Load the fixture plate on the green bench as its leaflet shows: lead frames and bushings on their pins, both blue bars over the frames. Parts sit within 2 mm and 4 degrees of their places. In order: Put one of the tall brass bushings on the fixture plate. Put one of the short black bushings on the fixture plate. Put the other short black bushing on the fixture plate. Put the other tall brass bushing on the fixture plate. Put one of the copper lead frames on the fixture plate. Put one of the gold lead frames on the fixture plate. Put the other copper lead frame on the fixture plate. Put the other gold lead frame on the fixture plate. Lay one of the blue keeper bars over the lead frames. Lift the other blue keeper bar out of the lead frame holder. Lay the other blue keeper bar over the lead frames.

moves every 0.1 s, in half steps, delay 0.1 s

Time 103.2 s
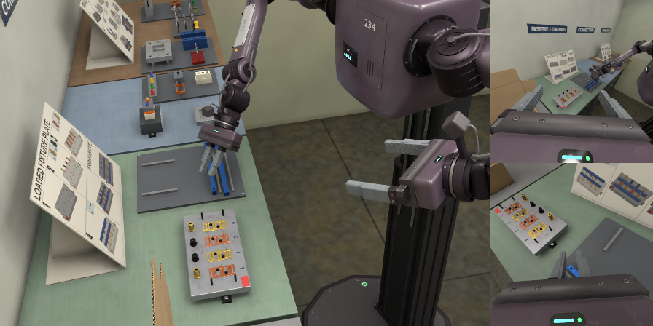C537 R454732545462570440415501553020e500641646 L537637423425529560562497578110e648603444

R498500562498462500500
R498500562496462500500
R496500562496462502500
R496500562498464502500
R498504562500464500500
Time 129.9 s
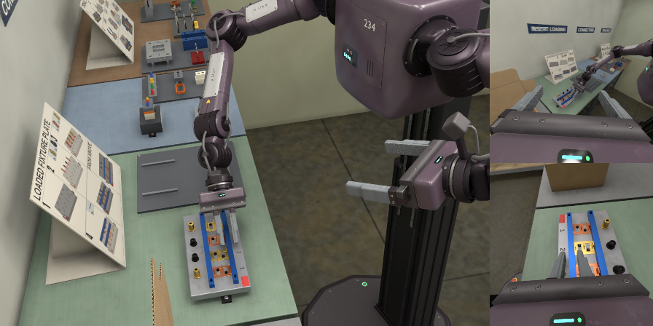C537 R471742487513568428401500483022e474655602 L537637422425529560562497578110e648603444

R500466508
R497444520
R496428536
R493424554498500500538
R490432570
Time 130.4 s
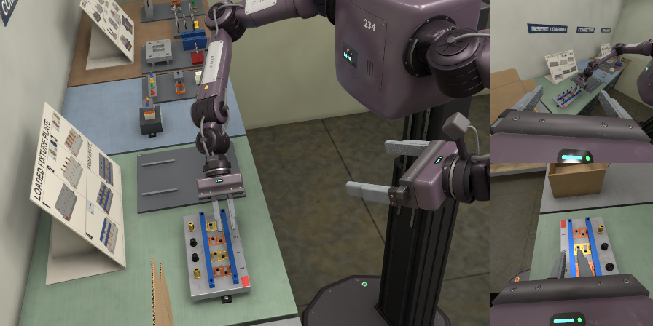C537 R470731491512568428401500484022e474649609 L537637422425529560562497578110e648603444

R490444574
R490458566
R493470550
R496480534
R497490518
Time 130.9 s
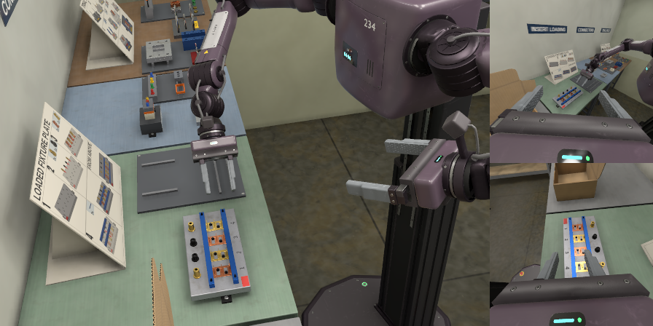C537 R468717508512567427401500484057e480640626 L537637423425529560562497578110e648603444

R500496508
hold
hold
hold
hold
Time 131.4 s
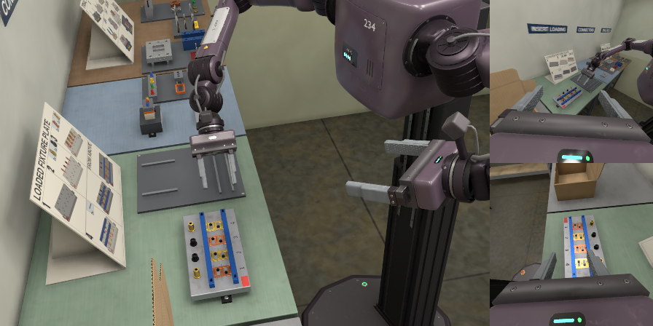C537 R467716511512567427401500483060e481639628 L536637422425529560562497578110e648603444

hold
hold
hold
hold
hold
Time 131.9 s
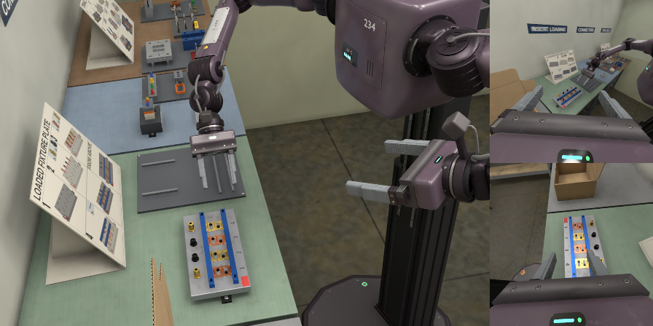C537 R467716511512567427401500483060e481639628 L537637423425529560562497578110e648603444

done
